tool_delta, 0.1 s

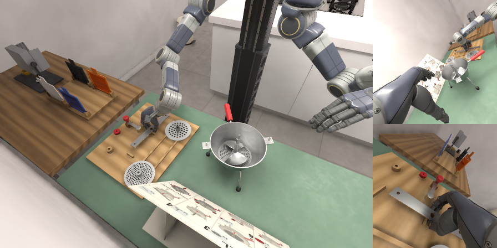R -198 682 568, -5 100 -8, -83 0 56, 23, tips 15 27 124, 24 65 125, 7 65 125, -10 40 61, -21 40 56. L 378 433 354, -34 94 -6, 92 35 17, 96, tips 15 12 123, 21 -106 124, 4 -106 125, -13 -107 122, -28 -104 102. Base. Camera 710, -4 76 65, 100 5 0

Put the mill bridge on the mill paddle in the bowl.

R500500499500500500485t502516495i499491497m499491497r500500498l500500499 L500500500 B500500500
